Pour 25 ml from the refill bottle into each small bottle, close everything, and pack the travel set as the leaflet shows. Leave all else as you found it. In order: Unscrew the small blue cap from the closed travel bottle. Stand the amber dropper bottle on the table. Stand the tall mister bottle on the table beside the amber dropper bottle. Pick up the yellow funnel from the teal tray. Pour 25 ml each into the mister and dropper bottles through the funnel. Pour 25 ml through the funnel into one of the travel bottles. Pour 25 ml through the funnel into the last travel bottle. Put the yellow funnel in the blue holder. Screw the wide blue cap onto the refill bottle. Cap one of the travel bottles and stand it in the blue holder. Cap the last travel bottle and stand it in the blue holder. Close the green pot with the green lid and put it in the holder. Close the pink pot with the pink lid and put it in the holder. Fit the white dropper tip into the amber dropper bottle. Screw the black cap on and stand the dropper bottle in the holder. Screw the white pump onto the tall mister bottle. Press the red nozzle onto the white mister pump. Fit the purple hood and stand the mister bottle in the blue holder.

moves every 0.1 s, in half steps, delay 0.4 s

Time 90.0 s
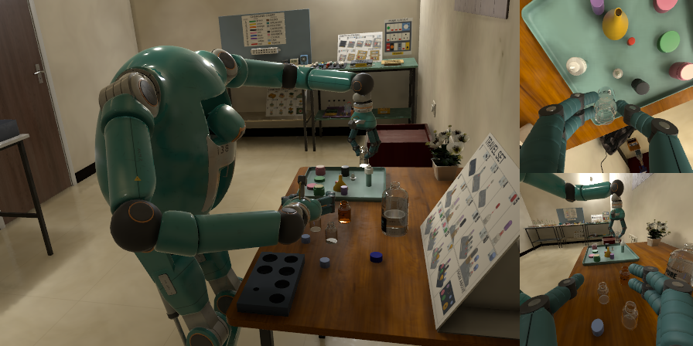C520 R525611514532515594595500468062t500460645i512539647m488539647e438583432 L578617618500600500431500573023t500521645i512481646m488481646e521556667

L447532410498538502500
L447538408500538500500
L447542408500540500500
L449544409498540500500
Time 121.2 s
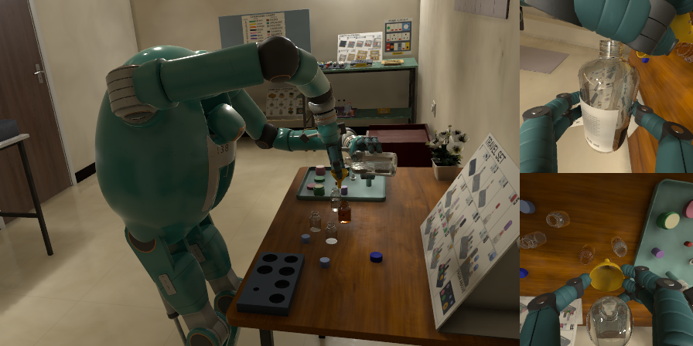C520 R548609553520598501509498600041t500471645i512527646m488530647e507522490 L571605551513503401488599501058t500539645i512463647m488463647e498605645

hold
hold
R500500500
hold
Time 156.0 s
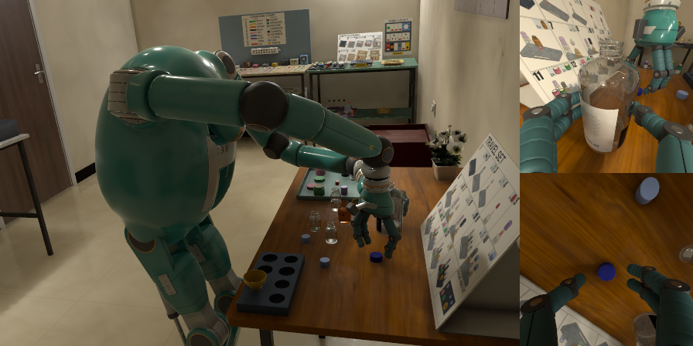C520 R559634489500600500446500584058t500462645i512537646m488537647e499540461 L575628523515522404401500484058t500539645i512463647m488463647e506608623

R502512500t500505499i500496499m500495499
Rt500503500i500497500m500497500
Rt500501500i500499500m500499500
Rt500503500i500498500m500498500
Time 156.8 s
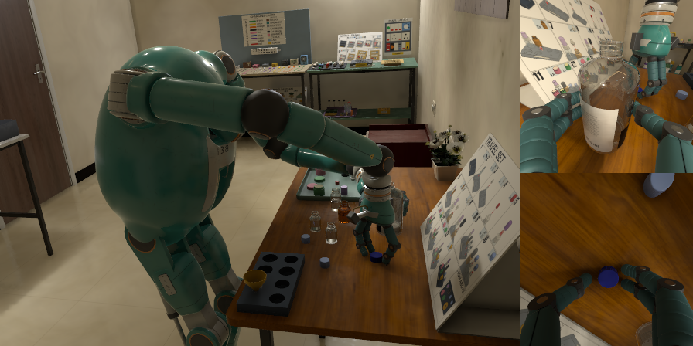C520 R559639488500600500446500584040t500471645i512529646m488528646e499544462 L575628523515522404401500484058t500539645i512463647m488463647e506608623

R500500500500498500500t500505500i500496500m500495500
Rt500505500i500496500m500495500
Rt500505500i500496500m500495500
Rt500499500i500496500m500501500
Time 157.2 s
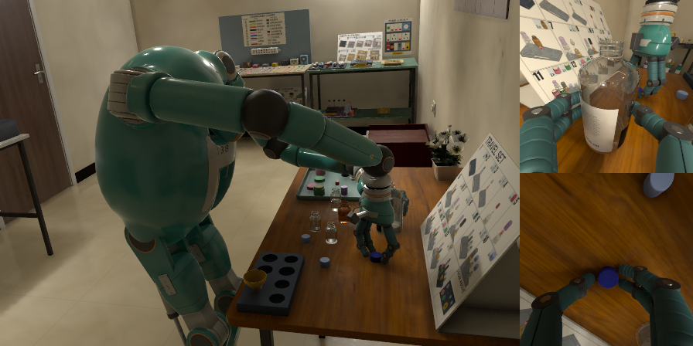C520 R559639488500600500446500584033t500475645i512525646m488525646e499544462 L575628523515522404401500484058t500539645i512463647m488463647e506608623

Rt500501500i500501500m500499500
Rt500509497i500495499m500493498
Rt500519492i500489496m500486495
Rt500517493i500488496
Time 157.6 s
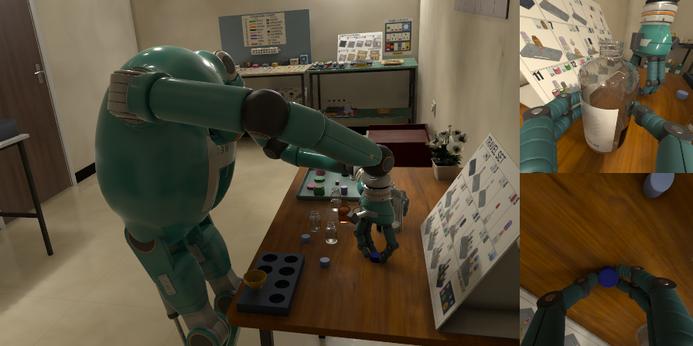C520 R559639488500600500446500584023t500480646i512521646m488520647e499544462 L575628523515522404401500484058t500539645i512463647m488463647e506608623

Rt500518492i500486495m500485494
Rt500517493
R502488502500498500500e502486504
R503472506500496500500m500485495
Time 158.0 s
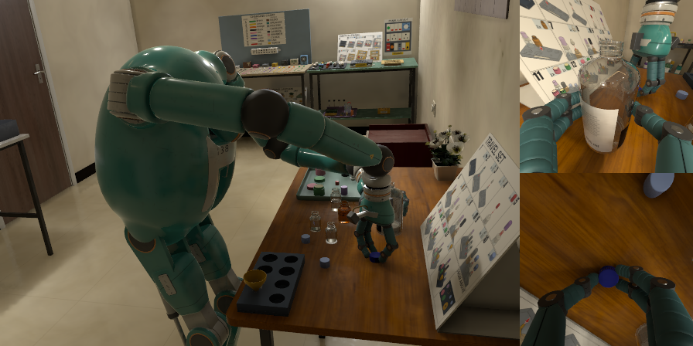C520 R559639488500600500446500584020t500482645i512520646m488520647e499544462 L575628523515522404401500484058t500539645i512463647m488463647e506608623

R508450519500486500500
R514434533500472502500
R522422548500460500500
R527422561500452500500
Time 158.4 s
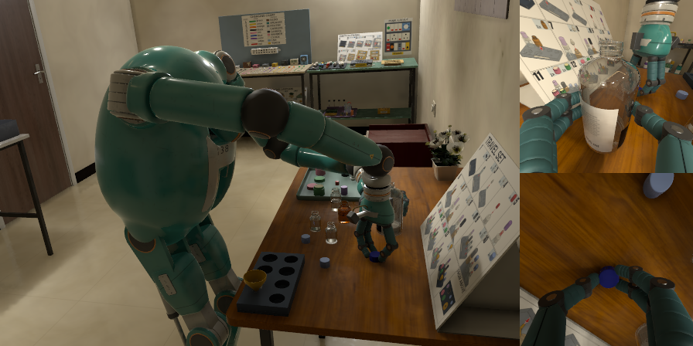C520 R559638488500600500446500584019t500483645i512519646m488519646e499543462 L575628523515522404401500484058t500539645i512463647m488463647e506608622

R528424567500446500500e520466548
R528424567500444502500e520466552
R530426567500444500500e519474556
R530432569500444500500e518484562
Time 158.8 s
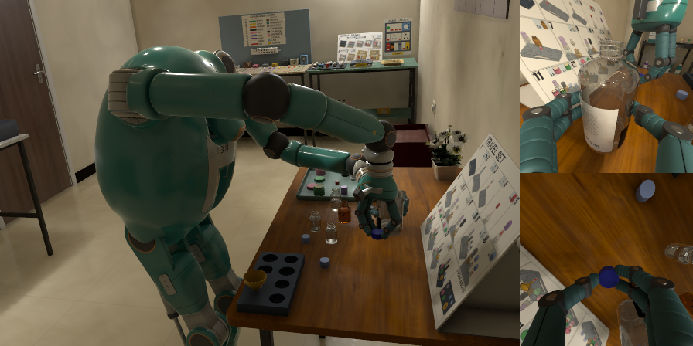C520 R562624495500600500431500572019t500483645i512519646m488519646e501536464 L575628523515522404401500484058t500539645i512463647m488463647e505607622

R533446571500442500500e517492571
R531472571500442500500e517508578
R525494557500452500500t500518492i500486495m500484494
R519502540500466500500
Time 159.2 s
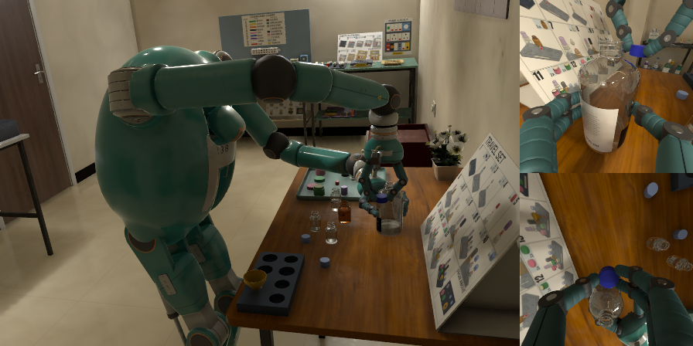C520 R568608510500600500407500537019t500483645i512519646m488519646e505529475 L575628524515522404401500484058t500539645i512463647m488463647e505608622

R508510519500482500500
hold
R502500500
hold
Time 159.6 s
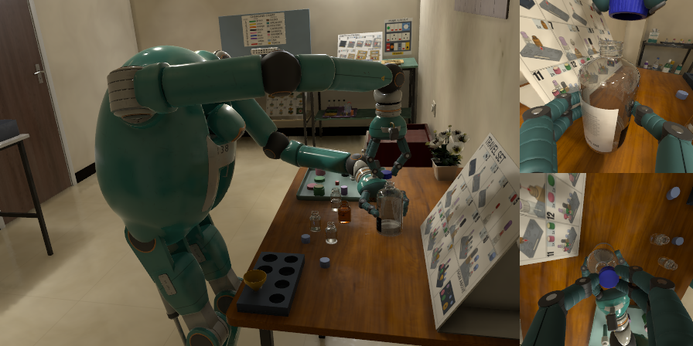C520 R574600525500600500400500497019t500483645i512519646m488519646e508530491 L575628524515522404401500484058t500539645i512463647m488463647e505607622

hold
R503506492
R506512483500500502500
R506512481500500504500
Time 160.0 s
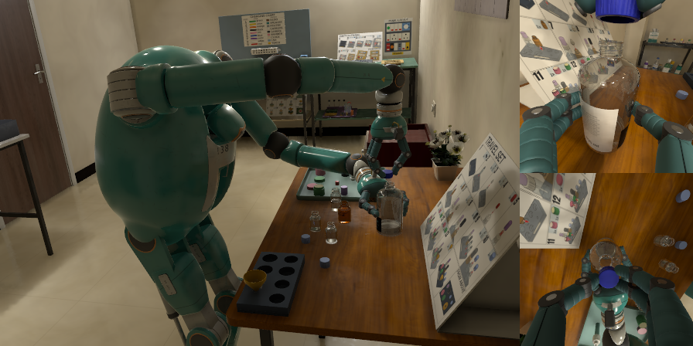C520 R575601527500600500401500489019t500483645i512519646m488519646e509532495 L575628523515522404401500484058t500539645i512463647m488463647e505607622

R505510487
R503510494500500502500
R502512498
R500512500
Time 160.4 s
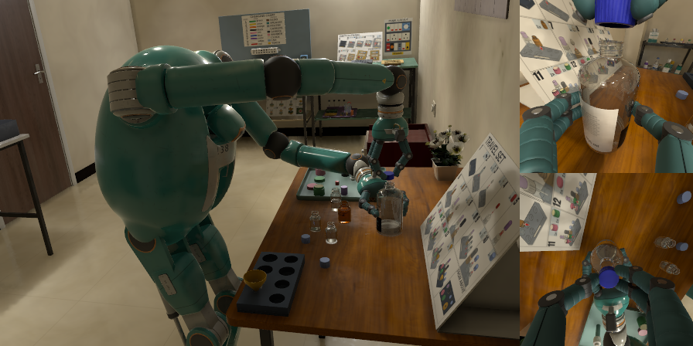C520 R576602525499600500401499489019t500483645i512519646m488519646e509533495 L575628523515522404401500484058t500539645i512463647m488463647e505607622

R500510500
R500506500
hold
hold
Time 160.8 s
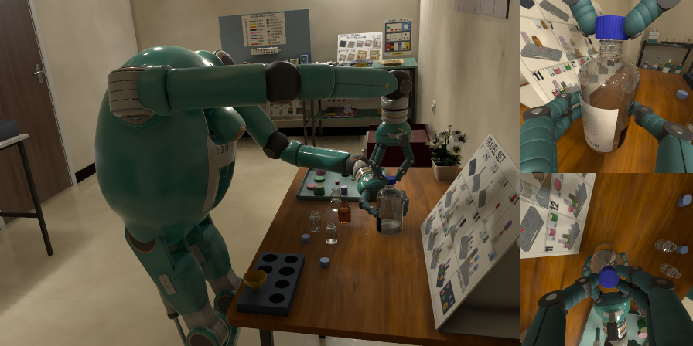C520 R577605524498600500401498489019t500483645i512519646m488519646e509536497 L575628524515522404401500484058t500539645i512463647m488463647e505607622

R500504500
R500508500
R500510500
R500508500500508500500
